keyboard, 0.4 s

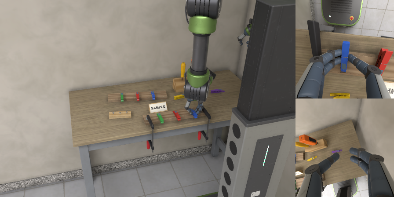R 572 677 1676, -8 87 49, 100 6 6, 25, tips 0 -22 145, 12 20 146, -12 21 146. L 259 997 1429, 5 100 1, -97 5 -26, 11, tips 0 15 145, 12 -14 146, -12 -14 146. Base. Camera 1038, 0 53 85, 100 1 0

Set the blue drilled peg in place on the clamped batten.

L> f1 w3 x11
